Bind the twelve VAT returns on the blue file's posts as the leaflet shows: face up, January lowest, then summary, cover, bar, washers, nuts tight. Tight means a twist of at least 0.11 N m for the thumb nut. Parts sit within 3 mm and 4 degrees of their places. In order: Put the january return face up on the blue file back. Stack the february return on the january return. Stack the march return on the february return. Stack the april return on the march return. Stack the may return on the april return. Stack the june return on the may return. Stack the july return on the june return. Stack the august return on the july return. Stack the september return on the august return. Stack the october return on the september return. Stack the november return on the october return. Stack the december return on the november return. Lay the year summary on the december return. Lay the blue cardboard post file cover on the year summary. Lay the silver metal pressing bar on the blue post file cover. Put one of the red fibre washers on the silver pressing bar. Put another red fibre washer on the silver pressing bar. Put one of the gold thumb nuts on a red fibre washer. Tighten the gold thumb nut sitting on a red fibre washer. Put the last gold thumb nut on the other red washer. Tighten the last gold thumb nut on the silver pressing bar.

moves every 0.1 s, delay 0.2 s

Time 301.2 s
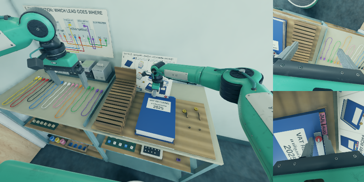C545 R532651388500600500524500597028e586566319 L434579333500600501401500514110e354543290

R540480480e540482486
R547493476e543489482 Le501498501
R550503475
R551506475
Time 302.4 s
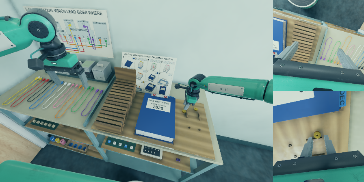C545 R582658364500600500524500597032e629561296 L434579333500600501401500515110e353543290

hold
hold
hold
R499507498
R498514497
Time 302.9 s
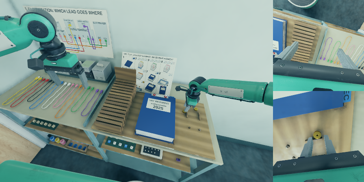C545 R583660364500600500524500597032e630563296 L434579333500600501401500515110e353543290

R499517497
R500515498
R500510498
hold
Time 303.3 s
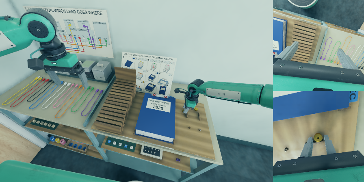C545 R582665363500600500524500597032e629565296 L434579333500600501401500515110e353543290

hold
R500499499501500500468
hold
R501499499500500500500
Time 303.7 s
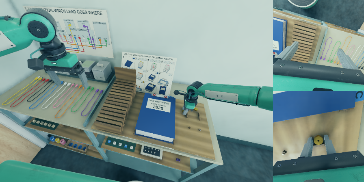C545 R582668363500600500524500597032e628567297 L434579333500600501401500515110e353543290

hold
hold
hold
R498492500
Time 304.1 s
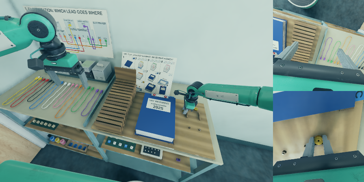C545 R582668363500600500524500597023e628567297 L434579333500600501401500515110e353543290

R496484502
R493472506
R489462508500499500500
R484459512500494500500
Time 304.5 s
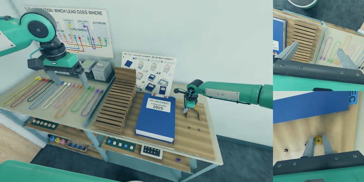C545 R581664364500600500524500597023e628565297 L434579333500600501401500515110e353543290

R481464515500489500500e484483513
R481477516500486500500e481491516
R482489515500484500500 Le501501503
R483497514500483500500
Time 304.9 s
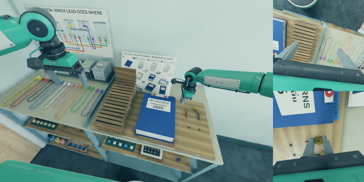C545 R574647370500600500512500599023e625557300 L434579333500600501401500515110e354543290

R485499513500483500500
R484496513501483500500
R484499512501483500500
R484499513500483500500
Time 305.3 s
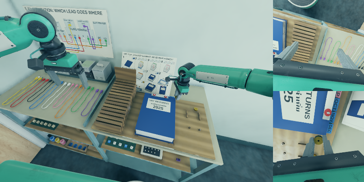C545 R567646377500600500487500599023e618559305 L434579333500600501401500515110e354544290

R485498513500483500500
R485498512500484500500
R486498511501485500500
R490499508501489500500
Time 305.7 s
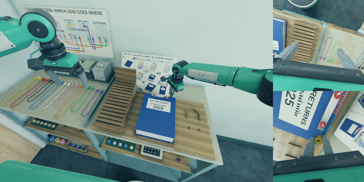C545 R560646383500600500461500592023e610561310 L434579333500600501401500514110e354544290

R495499504500493500500
R498499501500497500500
hold
hold
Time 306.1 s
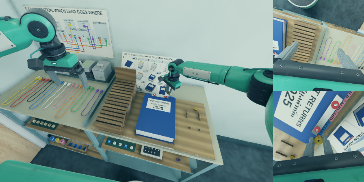C545 R556646386500600500448500586023e605562312 L434579333500600501401500514110e354544290

hold
hold
R502499499
R502498499
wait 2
R501499498
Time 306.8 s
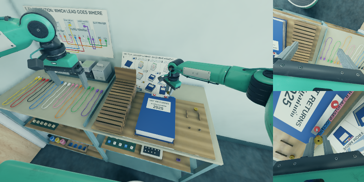C545 R556646386500600500448500586023e604562312 L434579333500600501401500515110e354544290

hold
R499499497
R495500495e495499503
R491500493e495497502
R490500492
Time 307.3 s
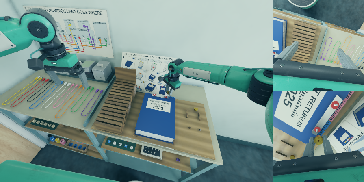C545 R555646386500600500448500586023e605562312 L434579333500600501401500515110e354544290

R493502494
R498505496
R500505498
R501506499
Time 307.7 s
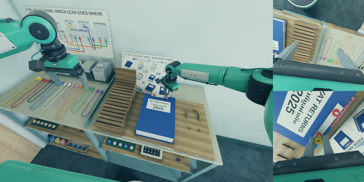C545 R552648384500600500448500586023e604562313 L434581333500600501401500514110e354544290

R501506499
R501505499
R501503499
hold
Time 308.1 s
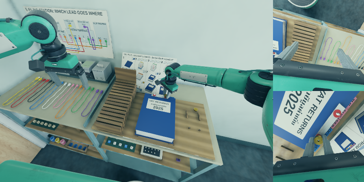C545 R552651384500600500448500586023e603564313 L434580333500600501401500515110e354544290

hold
hold
R502501499500523500500
R502501499500547500500
R502501499500555500500
